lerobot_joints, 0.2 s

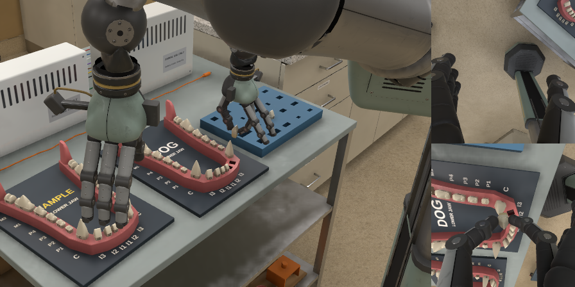R joints 61 68 -97 122 -64 -28 -22, 341 -321 134, 3 -1 -100, -94 34 -3, 13, tips 0 -16 145, 23 95 135, 0 15 147, -23 96 135. L joints 133 60 -128 126 -78 17 -119, 425 317 403, 0 0 -100, 0 -100 0, 126, tips 0 76 145, 23 -74 147, 0 -74 147, -23 -74 147. Torso joints 901. Base. Camera 203 929 882, 13 -83 -54, -98 -18 5
{"right_j1.pos": 61.2, "right_j2.pos": 68.5, "right_j3.pos": -97.1, "right_j4.pos": 121.7, "right_j5.pos": -64.5, "right_j6.pos": -27.8, "right_j7.pos": -22.2, "right_grip.pos": 10, "right_thumb_x.pos": 0.0, "right_thumb_y.pos": -15.8, "right_thumb_z.pos": 144.8, "right_index_x.pos": 23.0, "right_index_y.pos": 94.5, "right_index_z.pos": 135.3, "right_middle_x.pos": 0.0, "right_middle_y.pos": 15.1, "right_middle_z.pos": 146.5, "right_ring_x.pos": -23.0, "right_ring_y.pos": 96.2, "right_ring_z.pos": 134.8, "left_j1.pos": 133.2, "left_j2.pos": 59.6, "left_j3.pos": -128.5, "left_j4.pos": 125.6, "left_j5.pos": -78.3, "left_j6.pos": 16.7, "left_j7.pos": -119.3, "left_grip.pos": 100, "left_thumb_x.pos": 0.0, "left_thumb_y.pos": 75.7, "left_thumb_z.pos": 144.9, "left_index_x.pos": 23.0, "left_index_y.pos": -74.0, "left_index_z.pos": 146.6, "left_middle_x.pos": 0.0, "left_middle_y.pos": -74.0, "left_middle_z.pos": 146.6, "left_ring_x.pos": -23.0, "left_ring_y.pos": -74.0, "left_ring_z.pos": 146.6, "t1.pos": 901.1, "forward.pos": 0.0, "left.pos": 0.0, "turn_left.pos": 0.0}

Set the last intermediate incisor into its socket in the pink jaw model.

{"right_j1.pos": 59.7, "right_j2.pos": 61.2, "right_j3.pos": -97.3, "right_j4.pos": 120.7, "right_j5.pos": -66.3, "right_j6.pos": -31.3, "right_j7.pos": -17.0, "right_grip.pos": 0, "right_thumb_x.pos": 0.0, "right_thumb_y.pos": -13.3, "right_thumb_z.pos": 144.0, "right_index_x.pos": 23.0, "right_index_y.pos": 94.2, "right_index_z.pos": 135.6, "right_middle_x.pos": 0.0, "right_middle_y.pos": 10.4, "right_middle_z.pos": 145.0, "right_ring_x.pos": -23.0, "right_ring_y.pos": 98.1, "right_ring_z.pos": 133.8, "left_j1.pos": 133.2, "left_j2.pos": 59.5, "left_j3.pos": -128.5, "left_j4.pos": 125.6, "left_j5.pos": -78.3, "left_j6.pos": 16.7, "left_j7.pos": -119.3, "left_grip.pos": 100, "left_thumb_x.pos": 0.0, "left_thumb_y.pos": 75.7, "left_thumb_z.pos": 144.9, "left_index_x.pos": 23.0, "left_index_y.pos": -74.0, "left_index_z.pos": 146.6, "left_middle_x.pos": 0.0, "left_middle_y.pos": -74.0, "left_middle_z.pos": 146.6, "left_ring_x.pos": -23.0, "left_ring_y.pos": -74.0, "left_ring_z.pos": 146.6, "t1.pos": 901.1, "forward.pos": -0.1, "left.pos": -0.1, "turn_left.pos": 0.0}
